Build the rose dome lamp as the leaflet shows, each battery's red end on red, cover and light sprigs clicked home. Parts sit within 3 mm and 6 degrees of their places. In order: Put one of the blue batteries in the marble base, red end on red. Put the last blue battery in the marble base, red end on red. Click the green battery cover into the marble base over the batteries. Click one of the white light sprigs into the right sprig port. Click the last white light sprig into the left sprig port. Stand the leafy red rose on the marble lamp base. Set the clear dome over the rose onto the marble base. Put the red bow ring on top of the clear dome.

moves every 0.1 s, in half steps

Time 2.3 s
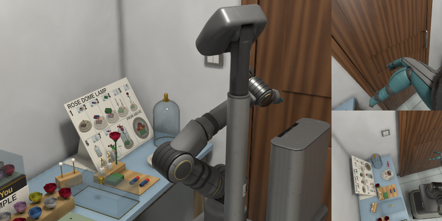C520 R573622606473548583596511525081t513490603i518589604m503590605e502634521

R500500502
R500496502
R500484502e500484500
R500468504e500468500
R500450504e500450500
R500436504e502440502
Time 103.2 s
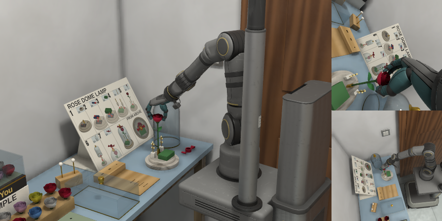C520 R487666680497596529405489528038t513514605i520564606m506565605e550578609

R496514502
R496514502502500504500
R496514502
R498514502
R498512502
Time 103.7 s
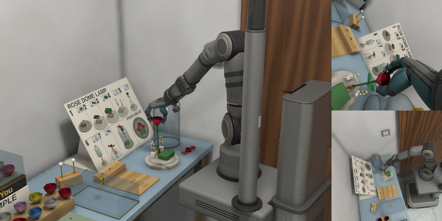C520 R486668680496595529405487528038t512514604i520564606m506564605e549578611

R498510502500500502500
hold
R500504502
hold
Rt501510499i500495499m499494499
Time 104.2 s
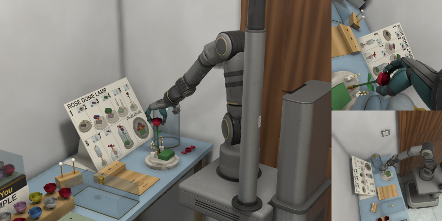C520 R486670680495595529405486528038t512514604i520564606m506564605e549579612

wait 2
Rt501508499i500496499m500496499
Rt501505500i500497500m500497500
Rt500502500i500499500m500499500
Rt500499500i500501500m500501500
Rt500499500i500501500m500501500
Rt500498500i500502500m500502500
hold
Rt500498500i500502500m500502500
Ri500503500m500502500
Rt501499500
hold
Rt501498500i499502500m500502500
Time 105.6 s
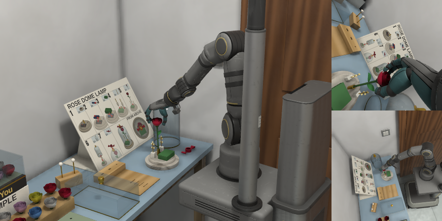C520 R486670680495595529405486528045t512510605i521568606m505568606e549579612

Rt500493500i499507500m500508500
Rt500492500i500507500
hold
hold
Ri500501500
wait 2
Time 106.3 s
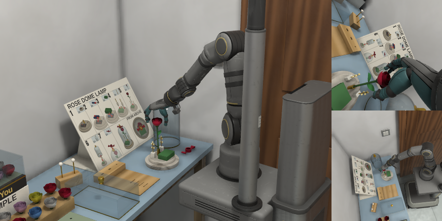C520 R486670680495595529405486528061t513502605i520576606m505576606e549579612

R500480500
R500456502t500502500i500498500m500497500
R501422510498502504500t500507500i500493500m500492500
R503400525493502509500t500511500i500489500m500488500
R512396556490506515500t500511500i500490500m500495500
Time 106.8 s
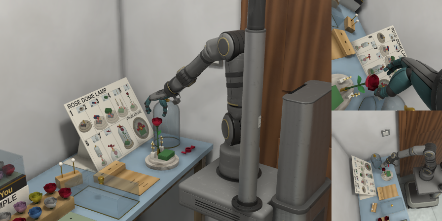C520 R486658682492596528406484529045t513510605i520568606m505567606e551577607

R520406587490508517500t500503500i500496500m500495500
R525426616489512511500t500503500i500497500
R525446634486516500500t500500499
R526466646479520494500m500498499
R527482650473526489500
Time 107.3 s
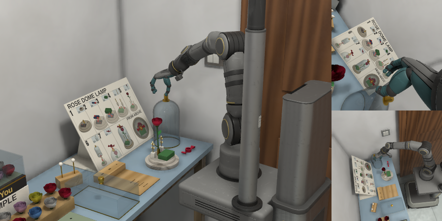C520 R490646704491598519409484539038t513513604i520563606m505563605e550580617

R528500646471530491500t500502501m501500500
R527512636472530495500
R520526605480526500500t500502500m500501500
R514534570488520501500
R508528537494512501500
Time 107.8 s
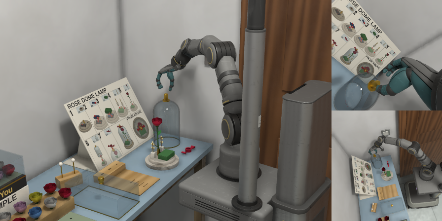C520 R494649726496600504417494556036t513515604i520563606m505564605e544592637

hold
hold
R500502502
hold
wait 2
R498514496t500502500i500498499m500498500
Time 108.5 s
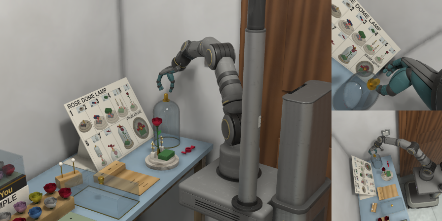C520 R495651727495600503418494557036t513515604i520563606m505564605e543594639

R499530492502498500500t500503500i500497499m500499500
R499544492t500508499i499495499m500497499
R501546494t500501500i500500501m501500500
R500534498t500505499i500498500m500497499
R500520498t500497501i500502501m500499501
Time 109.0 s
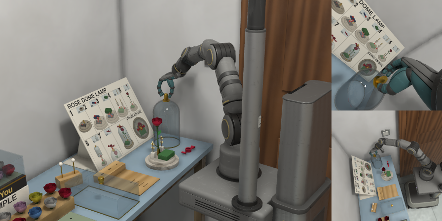C520 R495658726495600504418494556029t513520604i520560605m506562605e544594639

R500508500i500501500
hold
hold
Rt500503500i500497500m500497500
Rt500506500i500495500m500495500
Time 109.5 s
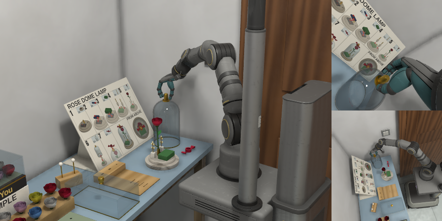C520 R495659726495600504418494556028t513519605i520560605m505559605e544594640

Ri500495500m500495500
Rt500505500i500495500m500495500
Rt500505500i500495500m500495500
Rt500504500i500495500m500495500
Ri500494500m500494500
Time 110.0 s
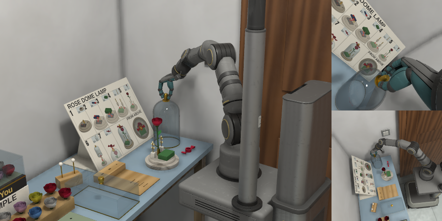C520 R495659726495600504418494556015t513525605i520552606m505552606e544594640

Rt500499500i500494500m500494500
Rt500502499i500497499m500499499
Rt500509498m500497498
Rt501516495i499497498m500496497
Rt502518495i499494498m499493497
hold
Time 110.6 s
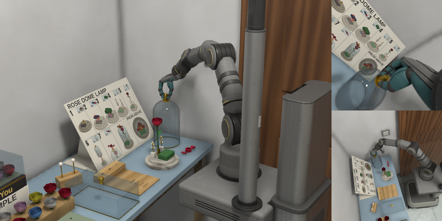C520 R495659726495600504418494556011t513527604i520550605m505551605e544594640

Rt501515495i498492497
Rm500492496
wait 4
R500498498
hold
hold
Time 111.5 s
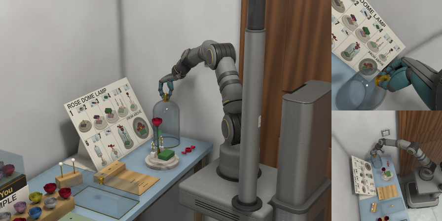C520 R495659726495600504418494556011t513527604i520550605m505550605e544594639

hold
R500484500
R500470500
R500448500
R500432498
R501414492
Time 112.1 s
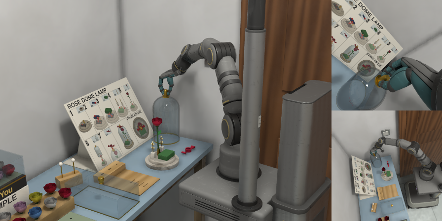C520 R495653726495600504418494556011t513527605i520550605m505550605e544593638

R501398488
R504384478
R506378468
R507374455
R509376441
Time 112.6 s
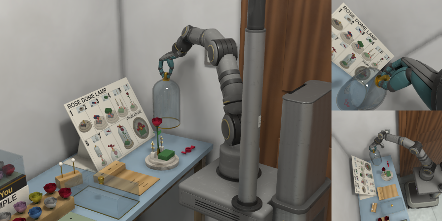C520 R495632721495600504418494556011t513527605i520550605m505550605e545588632

R510382427
R512390413
R511402401500500500500
R507412390
R499428385
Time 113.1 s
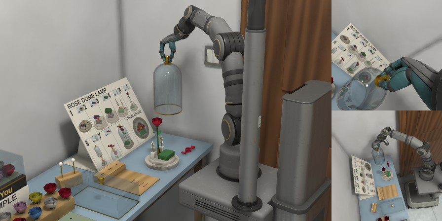C520 R497611705495600505418493557011t513527605i520550605m505550605e548580617

R491442386
R482460393
R475476403
R471492418
R469504436
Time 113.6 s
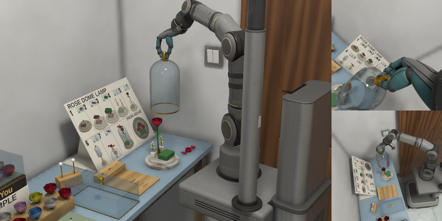C520 R494604684495600505418493556011t513527605i520550605m505550605e553576601

R475512455
R479516471
R486514484
R491510493
hold
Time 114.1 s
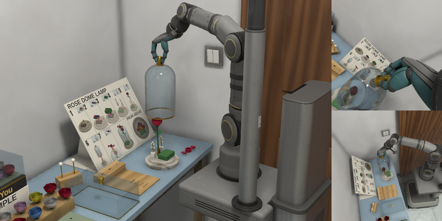C520 R490606678495600504418494556011t513527605i520550605m505550605e555576597

hold
hold
hold
hold
hold
